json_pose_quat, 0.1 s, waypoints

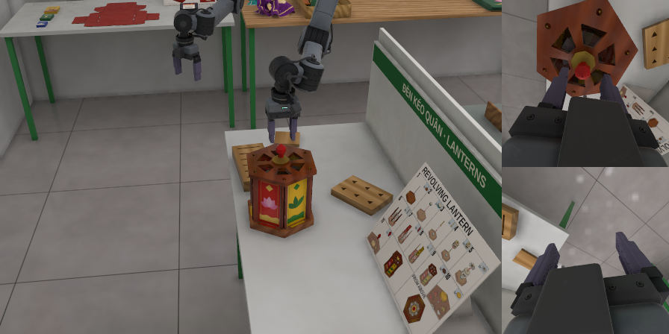R 260 -293 268, 0 0 -100, 0 -100 0, 94. L 477 319 292, 1 0 -100, -76 65 -1, 54. Base. Camera 1620 1143 1080, -65 -54 -54, -63 78 -2
{"right": {"position": [0.260, -0.293, 0.268], "rotation": [0.000, -1.000, 0.000, 0.001], "gripper": 0.094}, "left": {"position": [0.477, 0.319, 0.292], "rotation": [0.003, -0.416, 0.909, -0.002], "gripper": 0.054}, "base": [0.000, 0.000, 0.000]}

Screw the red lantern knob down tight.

{"left": {"position": [0.458, 0.316, 0.303], "rotation": [-0.001, -0.510, 0.860, -0.001], "gripper": 0.072}}
